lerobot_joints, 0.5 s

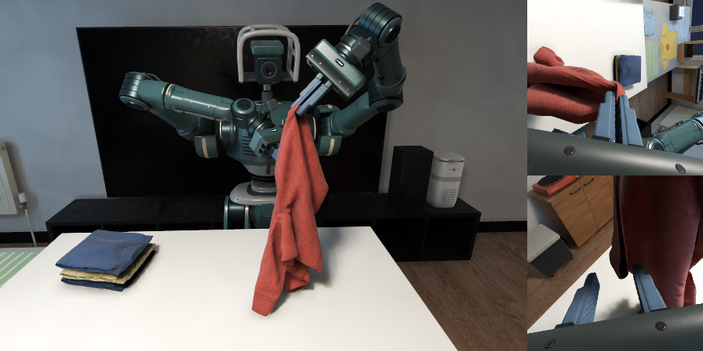R joints 127 28 -109 114 -113 34 -116, 485 58 1143, 59 63 -51, 73 -69 0, 41. L joints 120 18 -88 46 -41 88 -160, 555 42 1288, 5 -70 -71, -36 -67 64, 4. Torso joints 362. Base. Camera 1196 -48 1373, -94 3 -33, 3 100 -1
{"right_j1.pos": 126.6, "right_j2.pos": 27.9, "right_j3.pos": -108.7, "right_j4.pos": 114.1, "right_j5.pos": -112.9, "right_j6.pos": 34.1, "right_j7.pos": -115.9, "right_grip.pos": 37, "left_j1.pos": 120.2, "left_j2.pos": 18.3, "left_j3.pos": -87.8, "left_j4.pos": 45.6, "left_j5.pos": -41.3, "left_j6.pos": 88.3, "left_j7.pos": -160.1, "left_grip.pos": 3, "t1.pos": 362.5, "forward.pos": 0.0, "left.pos": 0.0, "turn_left.pos": 0.0}

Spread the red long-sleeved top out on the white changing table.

{"right_j1.pos": 125.9, "right_j2.pos": 23.8, "right_j3.pos": -109.8, "right_j4.pos": 108.1, "right_j5.pos": -111.0, "right_j6.pos": 31.9, "right_j7.pos": -118.0, "right_grip.pos": 33, "left_j1.pos": 120.3, "left_j2.pos": 18.2, "left_j3.pos": -87.8, "left_j4.pos": 45.3, "left_j5.pos": -41.2, "left_j6.pos": 88.4, "left_j7.pos": -160.2, "left_grip.pos": 0, "t1.pos": 361.8, "forward.pos": -0.2, "left.pos": 0.1, "turn_left.pos": 0.0}
